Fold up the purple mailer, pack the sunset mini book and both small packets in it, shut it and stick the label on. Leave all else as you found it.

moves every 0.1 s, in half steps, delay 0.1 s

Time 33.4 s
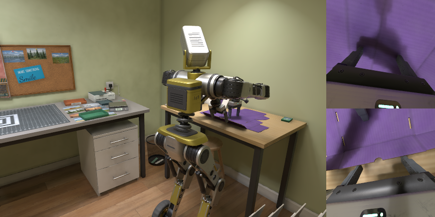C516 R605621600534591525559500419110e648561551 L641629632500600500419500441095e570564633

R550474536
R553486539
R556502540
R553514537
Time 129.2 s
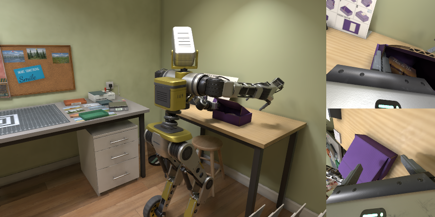C516 R662597609453579540580557480110e639556534 L611605635577518562563493423002e549553656

R438504580
R440504577
R442508572e481498544
R448516558
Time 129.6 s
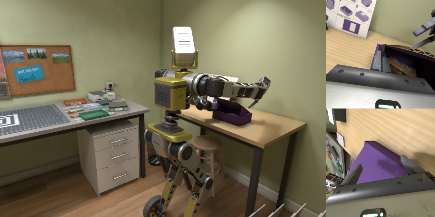C516 R649598626453579540580557480110e636558543 L611605635577518561563493423002e549553656

R454524539
R461536522
R470538510
R477534501
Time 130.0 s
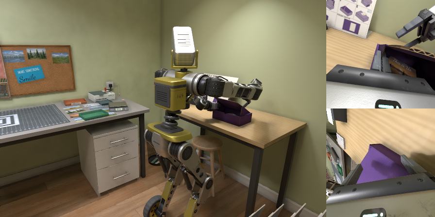C516 R640604634453579540580557480110e633560547 L611605635577518561563493423002e549553656

R486524496
R494512496
hold
R500500500
